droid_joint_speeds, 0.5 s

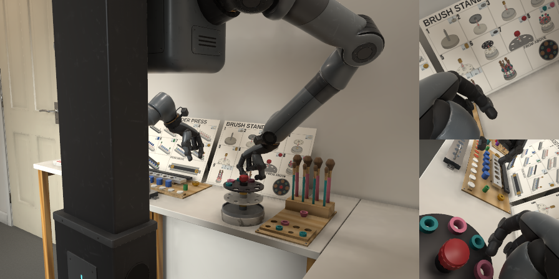R joints 62 43 -110 97 36 -12 31, 460 -11 923, 1 -2 -100, 29 96 -1, 17, tips 16 23 108, 26 68 109, 6 45 65, -13 42 58. L joints 15 77 -73 121 -10 -38 111, 417 209 975, 0 -26 -97, -99 -10 2, 20, tips 17 -21 123, 26 -71 124, 6 -44 75, -13 -40 67. Torso joints 887. Base. Camera -528 -605 1250, 77 61 -17, 62 -78 1

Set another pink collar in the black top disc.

[-0.93, 0.32, 0.83, 0.36, -0.89, -0.69, 0.70, 0.81, 0.002, -0.002, 0.000, 0.000, 0.003, 0.000, 0.000, -0.002, 0.015, 0.000, -0.002, 0.016, 0.00, 0.00, 0.00, -0.01, 0.00, 0.01, 0.00, 0.79, 0.000, 0.000, 0.000, 0.000, 0.000, 0.000, 0.000, 0.000, 0.000, 0.000, 0.000, 0.000, 0.000, 0.000, 0.000, 0.000]
